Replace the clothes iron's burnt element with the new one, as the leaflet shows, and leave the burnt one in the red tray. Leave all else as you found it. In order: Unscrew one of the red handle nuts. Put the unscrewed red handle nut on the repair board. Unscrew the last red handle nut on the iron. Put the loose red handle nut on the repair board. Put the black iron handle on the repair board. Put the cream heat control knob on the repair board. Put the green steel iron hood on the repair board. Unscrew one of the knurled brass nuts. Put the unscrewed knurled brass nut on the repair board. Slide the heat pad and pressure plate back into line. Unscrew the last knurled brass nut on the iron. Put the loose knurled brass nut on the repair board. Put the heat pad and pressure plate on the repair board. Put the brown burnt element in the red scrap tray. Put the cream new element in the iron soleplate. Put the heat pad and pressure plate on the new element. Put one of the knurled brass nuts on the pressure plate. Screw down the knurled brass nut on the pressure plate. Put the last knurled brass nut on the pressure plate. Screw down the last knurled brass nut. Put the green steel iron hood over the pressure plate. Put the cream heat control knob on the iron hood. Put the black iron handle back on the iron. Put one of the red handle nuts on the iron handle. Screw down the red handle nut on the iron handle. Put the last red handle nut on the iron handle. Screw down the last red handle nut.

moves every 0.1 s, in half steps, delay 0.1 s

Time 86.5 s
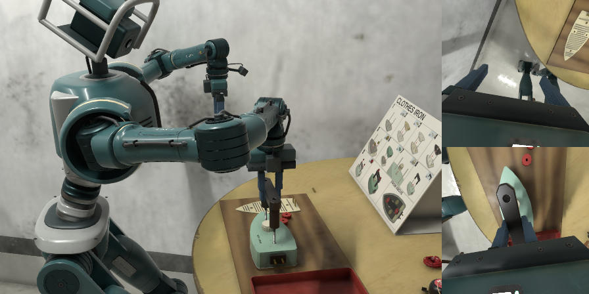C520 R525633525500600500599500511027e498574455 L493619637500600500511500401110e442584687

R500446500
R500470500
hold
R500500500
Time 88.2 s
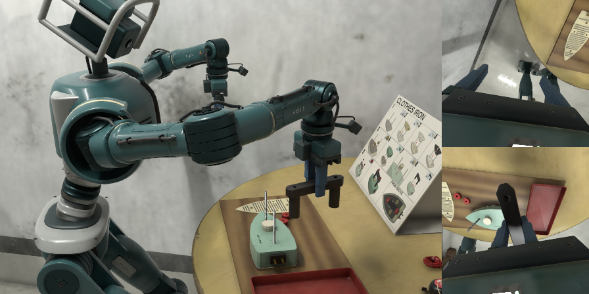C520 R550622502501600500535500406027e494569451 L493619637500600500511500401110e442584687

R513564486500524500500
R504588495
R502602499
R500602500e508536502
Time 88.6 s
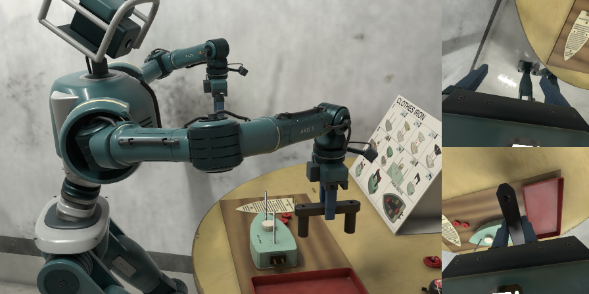C520 R554636498501600500511500401027e496574451 L493619637500600500511500401110e442584687

R498590501e506528503
R500562500
R500538500
R500526500
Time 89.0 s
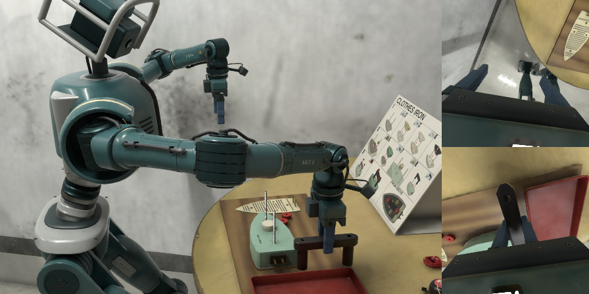C520 R554655498501600499512499401027e498581452 L493619637500600500511500401110e442584687

R500518500
R500510500
hold
hold
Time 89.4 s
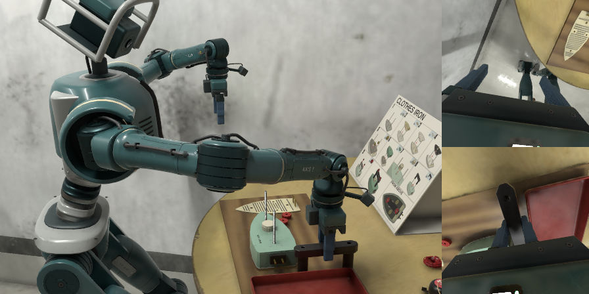C520 R554659498501600500512499401027e498583453 L493619637500600500511500401110e442584687

R499502498
R499498498500502500515
hold
R500498500500500500500
hold
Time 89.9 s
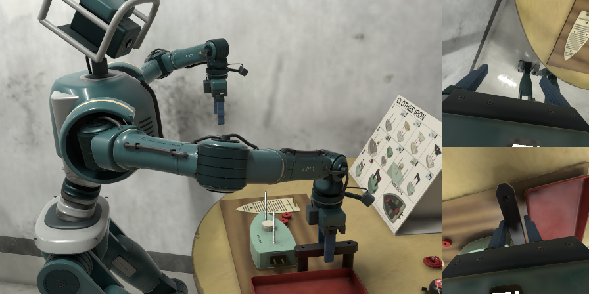C520 R554659498501600500511499401041e498583452 L493619637500600500511500401110e442584687

R500496500
R500480500
R498460501500498500500
R492448507500490500500
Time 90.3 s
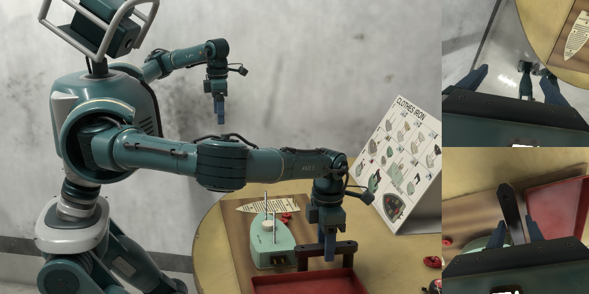C520 R554657498501600500511499401042e498582452 L493619637500600500511500401110e442584687

R487446514500480500503
R480450522500468500500e495474498
R472456529500458500500e496474500
R462460539498442501500
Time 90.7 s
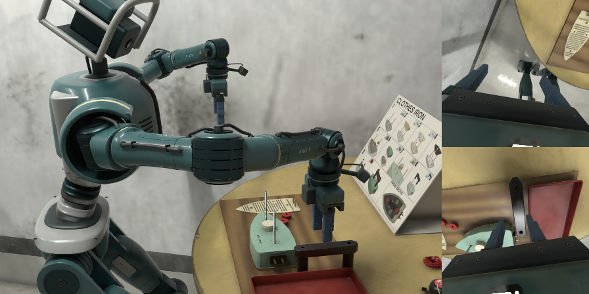C520 R552646501501600500525500403045e496578451 L493619637500600500511500401110e442584687

R453464548501428502500
R448472551501422502500
R447476554500422500500e507488512
R447480554500420500500e509486516
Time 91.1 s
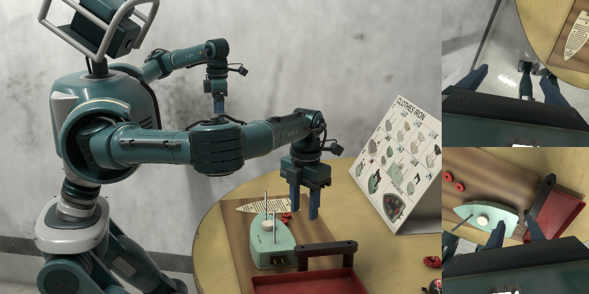C520 R542638511501600500569500428045e496575451 L493619637500600500511500401110e442584687

R449482553500420500500e510488518
R450484550500424500500e511490521
R453484548498428501500e513488525
R463488536498444501500
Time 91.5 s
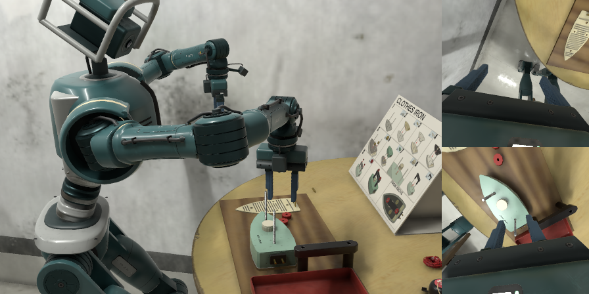C520 R531634523501600500598499480045e498572455 L493619637500600500511500401110e442584687

R477492524501462502500
R488496511501480502500
hold
hold
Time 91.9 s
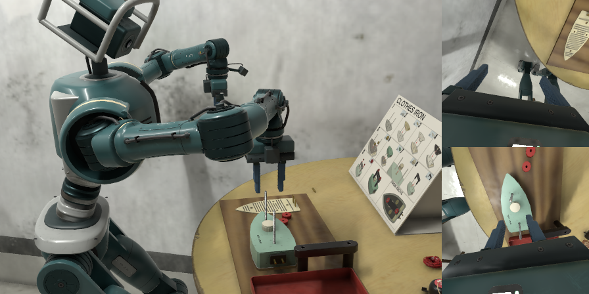C520 R525632528501600499599499511045e500571458 L493619637500600500511500401110e442584687

hold
R501526502
R501554502
R500574500
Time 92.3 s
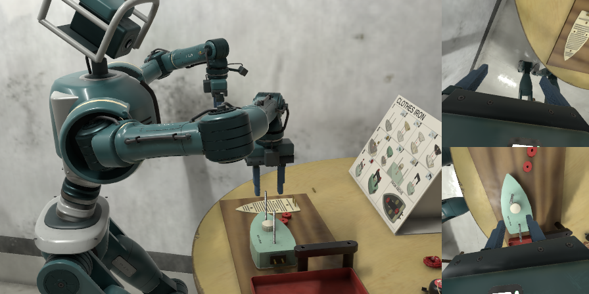C520 R525636529501600499599500511045e500572458 L493619637500600500511500401110e442584687

R500580500502500499500
R498574501e507526505
R498558501e507518508
R500538500e504516503
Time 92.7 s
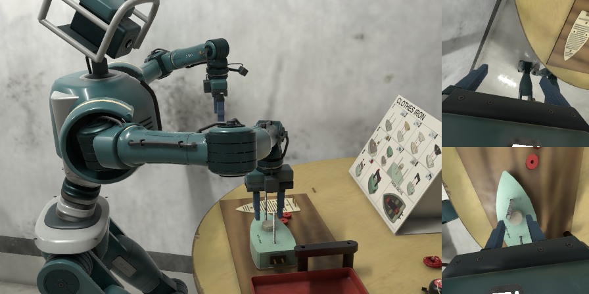C520 R525652529501600500599499511045e502579459 L493619637500600500511500401110e442584687

R500524500
R500510500
hold
R500500500
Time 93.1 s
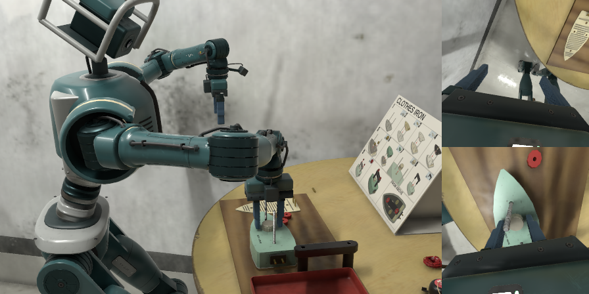C520 R525656529501600500599499511045e503581460 L493619637500600500511500401110e442584687

R500500500500500500460
R500500500500500500460
R500500500500500500460
hold
hold
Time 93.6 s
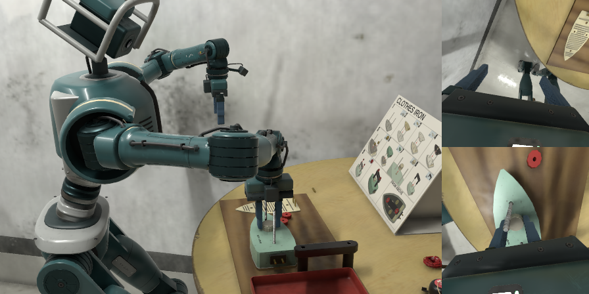C520 R525656529501600500599499511033e503581460 L493619637500600500511500401110e442584687

hold
R500498500
R500496500
R500494500
R500490500
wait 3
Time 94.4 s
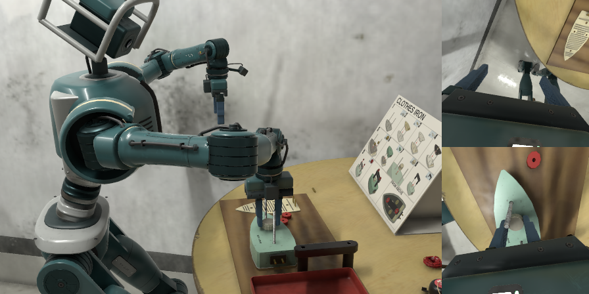C520 R525655529501600500599499511033e502581460 L493619637500600500511500401110e442584687

R505480497
R513462491
R538464477
R561478462
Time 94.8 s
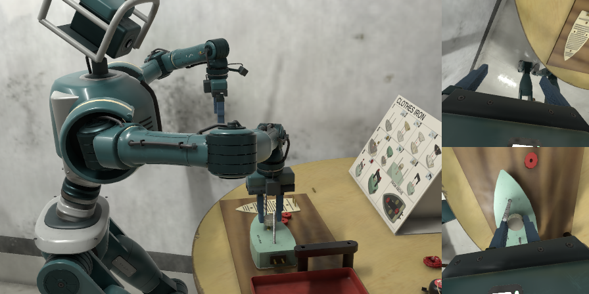C520 R526651528501600500599499511033e502579459 L493619637500600500511500401110e442584687

R579488453
R588496448
R589506447e501502502
R584514450
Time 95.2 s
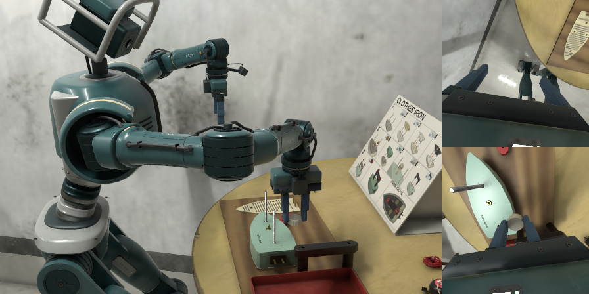C520 R542647518500600500599500511033e501580457 L493619637500600500511500401110e442584687

R562532464
R534552479
R516568491
R505574497
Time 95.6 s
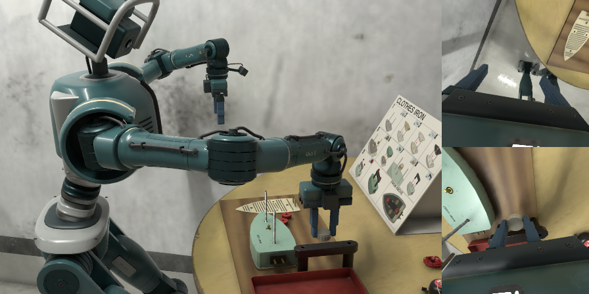C520 R556654509500600500599500511033e502583459 L493619637500600500511500401110e442584687

R500558500
R498536501
R498522501
R500520500e503500505
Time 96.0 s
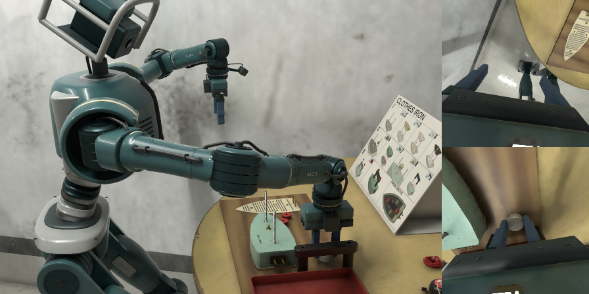C520 R556667509501600499599499511033e503590460 L493619637500600500511500401110e442584687

Re502498504
hold
R500506500500502500500
hold
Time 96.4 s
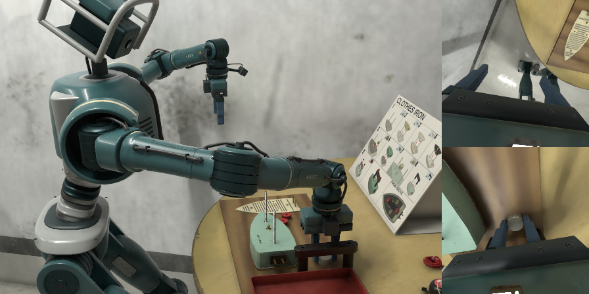C520 R556669509501600499599499512033e504590461 L493619637500600500511500401110e442584687

hold
R500502500
R500500500500500500511
R500498500
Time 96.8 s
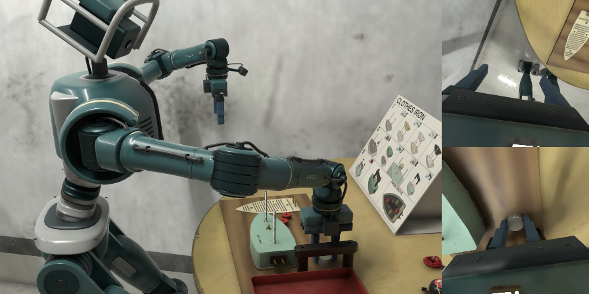C520 R556669509501600499599499511033e504590461 L493619637500600500511500401110e442584687

hold
hold
R500496500
R500478500
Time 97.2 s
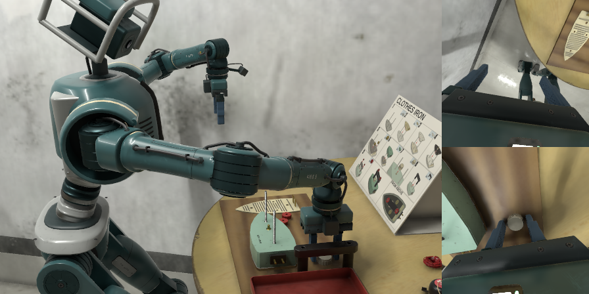C520 R556668509501600499599499511044e504590461 L493619637500600500511500401110e442584687

R500456500
R500430500
R500414500
R500402500e491452491
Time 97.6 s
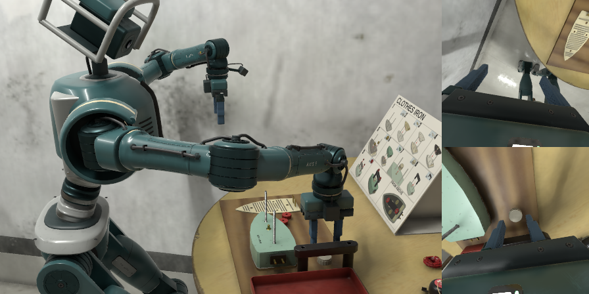C520 R556657509501600500599499511044e503586459 L493619637500600500511500401110e442584687

R496398502e494452497
R485410506e490458494
R469432514500500500540
R442456527500498500540
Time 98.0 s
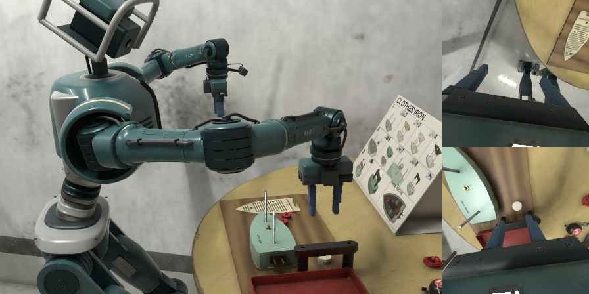C520 R554636510501600500599499511045e501576458 L493619637500600500511500401110e442584687

R415476540500498500540
R401490545498500501540
R404498545499500503540e493484495
R422502536501500502534
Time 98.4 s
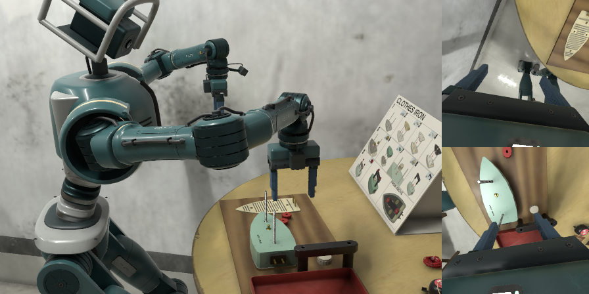C520 R536631519502600499599498511081e498573454 L493619637500600500511500401110e442584687

R444502526
R469502514
hold
hold
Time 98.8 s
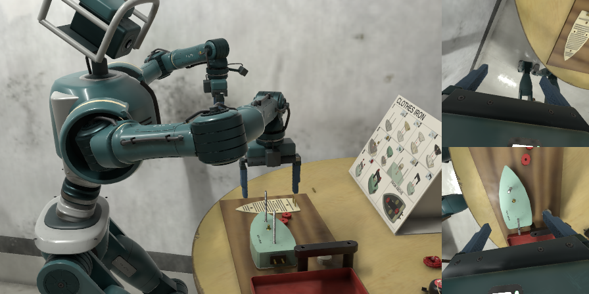C520 R525632524501600500599499511110e497571454 L493619637500600500511500401110e442584687

hold
R500524500
R500548500
R500566500
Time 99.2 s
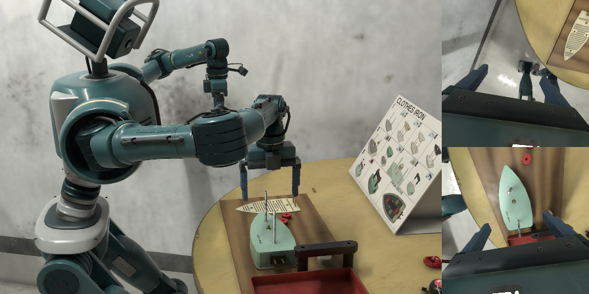C520 R525635524501600500599499511110e497572454 L493619637500600500511500401110e442584687

R500576500
R500582500500502500500e511532508
R500578500e510526510
R500564500e507526505
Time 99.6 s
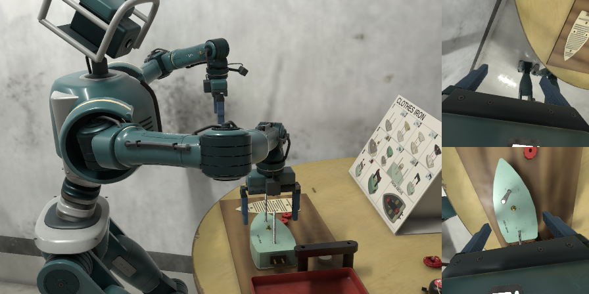C520 R526652524501600499599499511110e500579455 L493619637500600500511500401110e442584687

R498548501
R500534500
R500524500
hold
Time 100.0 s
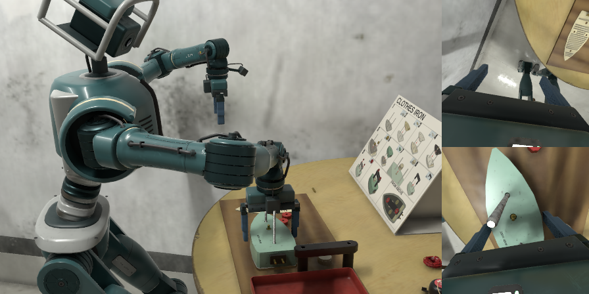C520 R525662524501600499599499511110e501584457 L493619637500600500511500401110e442583688

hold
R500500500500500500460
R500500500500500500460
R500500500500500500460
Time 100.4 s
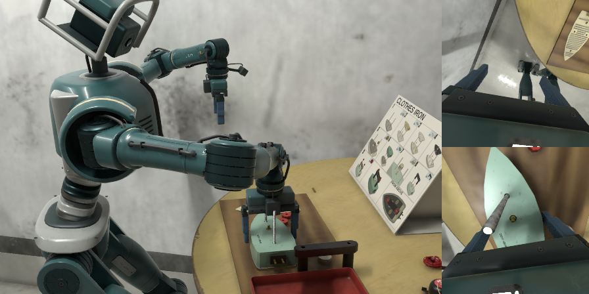C520 R526663524501600499599499511102e501584457 L493619637500600500511500401110e442583688

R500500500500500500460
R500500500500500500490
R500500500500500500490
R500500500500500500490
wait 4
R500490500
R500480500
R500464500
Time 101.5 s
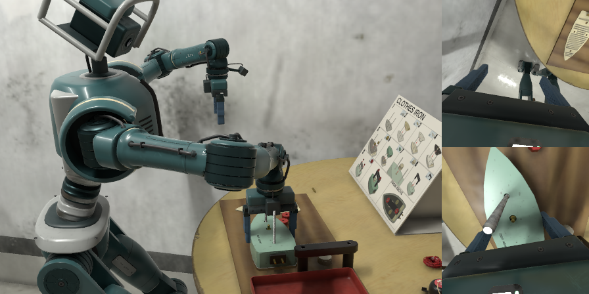C520 R525662524501600499599499511099e501584457 L493619637500600500511500401110e442583688

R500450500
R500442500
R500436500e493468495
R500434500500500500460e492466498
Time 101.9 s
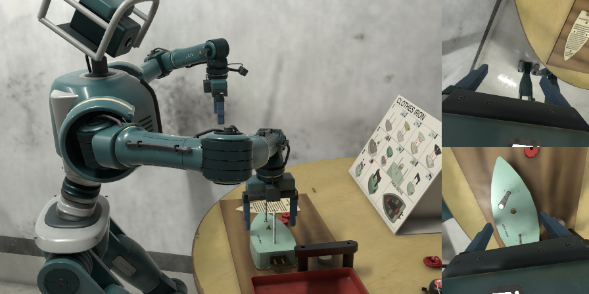C520 R526652524501600500599499511097e500580455 L493619637500600500511500401110e442583688

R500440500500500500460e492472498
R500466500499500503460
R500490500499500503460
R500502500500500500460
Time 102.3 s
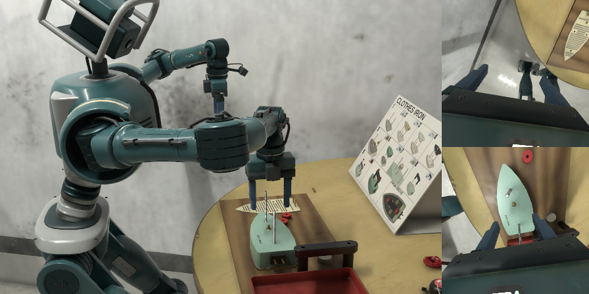C520 R525640524501600500599499511065e498574455 L493619637500600500511500401110e442584687

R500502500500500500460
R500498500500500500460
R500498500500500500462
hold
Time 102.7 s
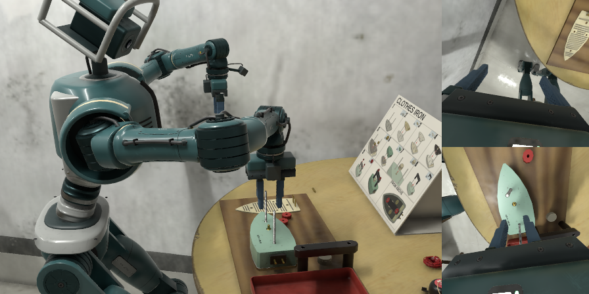C520 R525640524500600500599500511029e498574455 L493619637500600500511500401110e442584687

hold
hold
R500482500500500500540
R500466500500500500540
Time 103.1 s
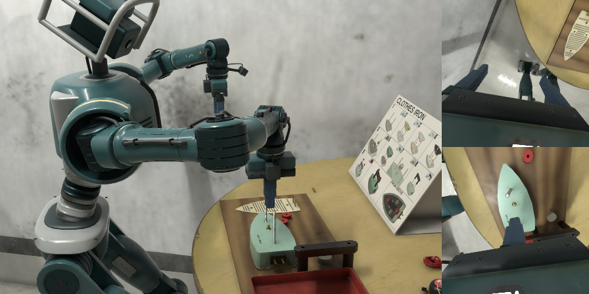C520 R525640524500600500599500511000e498574455 L493619637500600500511500401110e442584687

R500460500500500500540
R500466500500500500540
R500480500500500500540
R500494500499500498540
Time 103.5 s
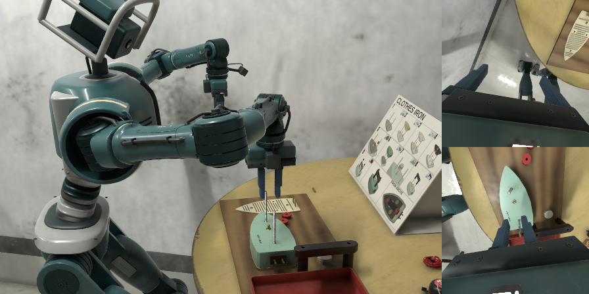C520 R525632524500600500599500511030e497572454 L493619637500600500511500401110e442584687

R500500500500500500540
R500500500500500500540
R500500500500500500540
R500500500500500500540
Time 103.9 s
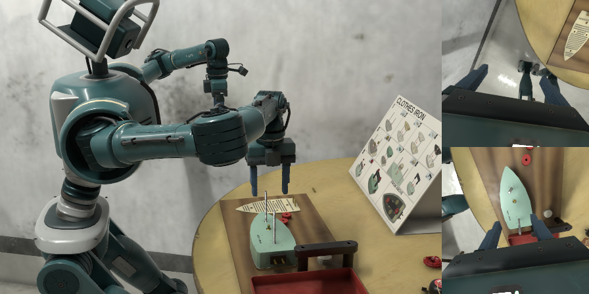C520 R525632524501600500599499511066e497571454 L493619637500600500511500401110e442584687

R500500500500500500535
hold
hold
hold
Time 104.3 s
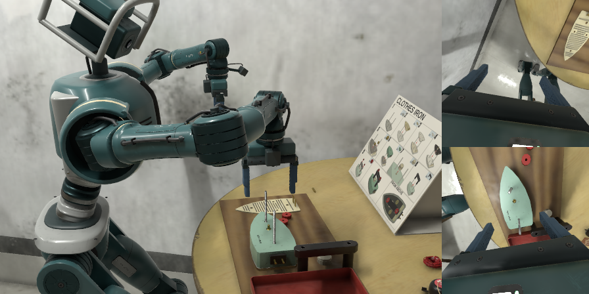C520 R525632524501600500599499511102e497571454 L493619637500600500511500401110e442584687

R502524499
R504548498
R501566497e506522503
R500576500
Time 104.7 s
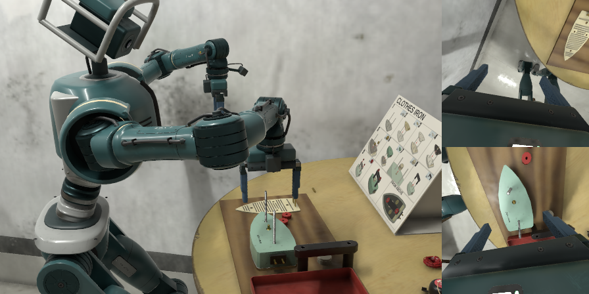C520 R526637524501600499599499511110e498574454 L493619637500600500511500401110e442584687

R500582500
R500578500
R500566500
R500550500
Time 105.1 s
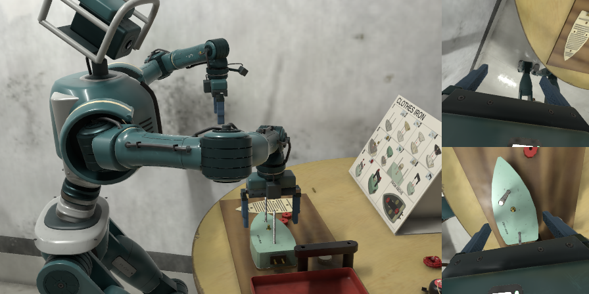C520 R526654524501600499599499511110e500581456 L493619637500600500511500401110e442584687

R500534500
R500522500
R500510500
hold
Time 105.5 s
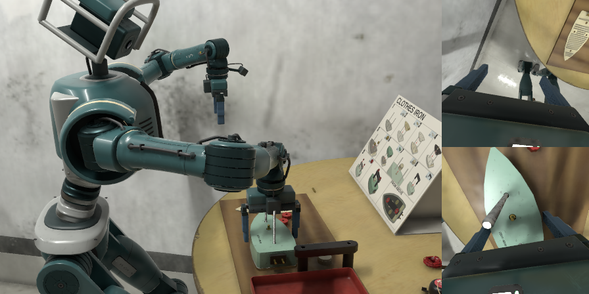C520 R526662524501600499599499511110e501585457 L493619637500600500511500401110e442584687

hold
R500498500500500500460
R500500500500500500460
R500500500500500500460
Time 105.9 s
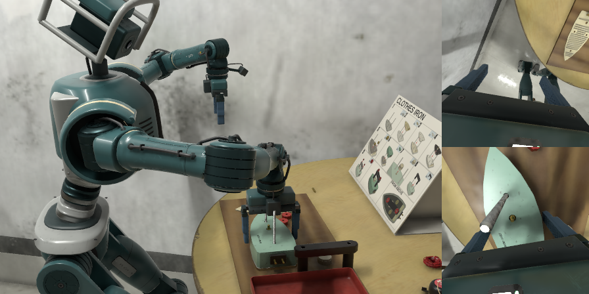C520 R526663524501600499599499511105e501585457 L493619637500600500511500401110e442584687

R500500500500500500490
R500500500500500500490
R500500500500500500490
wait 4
R500492500
R500482500e498484496
R500464500e496476497
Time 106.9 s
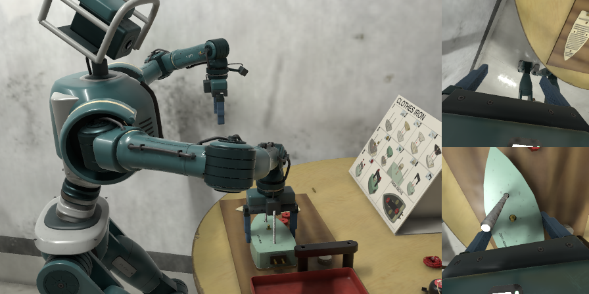C520 R526662524501600499599499511099e501585456 L493619637500600500511500401110e442584687

R500450500
R500440500
R500432500
R500432500
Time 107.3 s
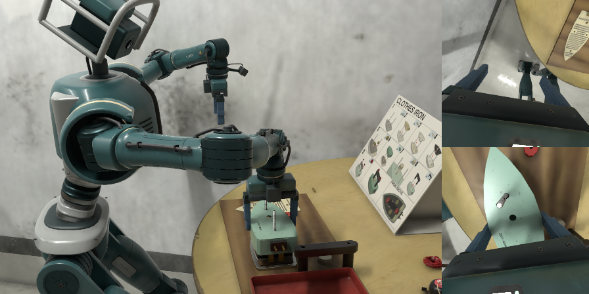C520 R526652524501600499599499511099e500580455 L493619637500600500511500401110e442584687

R500434500
R500434500e492468498
R500434500e492468498
R500442500e494474501
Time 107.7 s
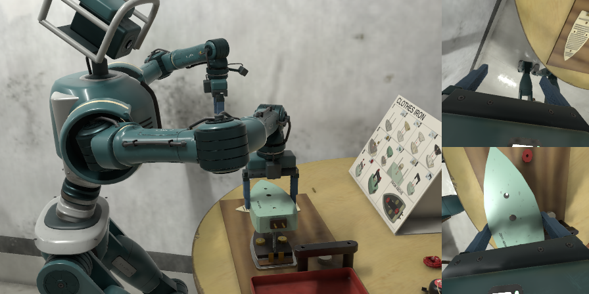C520 R526637524501600500599499511099e498574454 L493619637500600500511500401110e442584687

R500456500e494478501
R501476502e497490499
R500492500
hold
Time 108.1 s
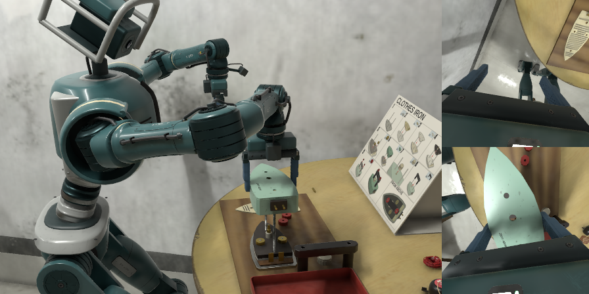C520 R526628524501600500599499511099e497569454 L493619637500600500511500401110e442584687

R500500500
R504498503
R519498515
R540498528
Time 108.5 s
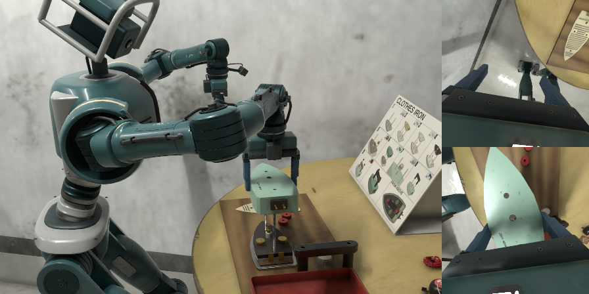C520 R526628524501600500599500511099e497569455 L493619637500600500511500401110e442584687

R561498542
R576498552
R581498554e536498578
R579500553e531500579
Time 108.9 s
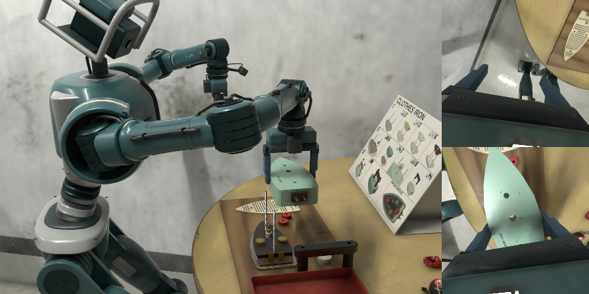C520 R540627534500600499599500511099e504570466 L493619637500600500511500401110e442584687

R564512543e525508566
R547530532
R530560518
R515586508
